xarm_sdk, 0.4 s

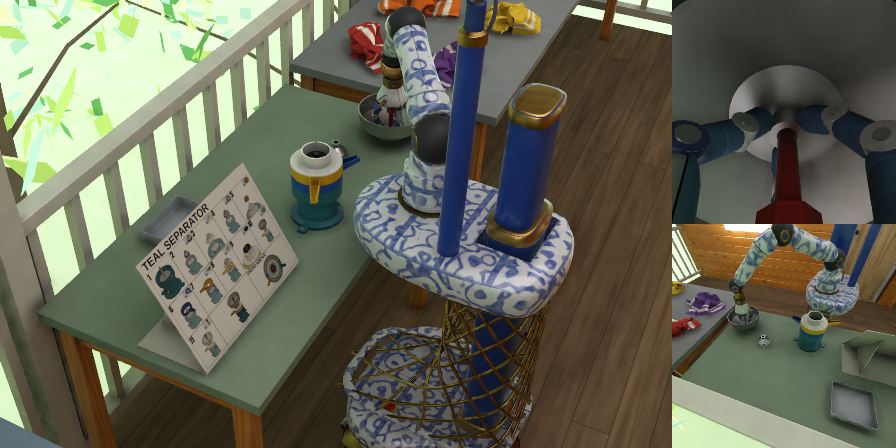R 403 -441 772, -1 -1 -100, 86 -52 0, 22, tips 0 -17 147, 18 10 147, -16 10 147. Base. Camera -616 1555 2242, 40 -66 -64, -85 -52 1
arm.set_servo_cartesian([403.2, -440.5, 771.9, -179.9, 0.5, 58.9])
arm.set_gripper_position(130)
arm.move_thumb(0.0, -17.3, 146.8)
arm.move_index(17.6, 10.1, 146.8)
arm.move_middle(-16.4, 9.6, 146.7)
base.move(0.0, 0.0, 0.0)

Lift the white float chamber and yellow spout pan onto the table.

arm.set_servo_cartesian([402.4, -439.2, 813.0, -179.9, 0.5, 58.9])
arm.set_gripper_position(339)
arm.move_thumb(0.0, -37.9, 146.2)
arm.move_index(33.9, 20.2, 146.2)
arm.move_middle(-33.2, 19.6, 146.1)
base.move(-0.2, -0.1, 0.0)
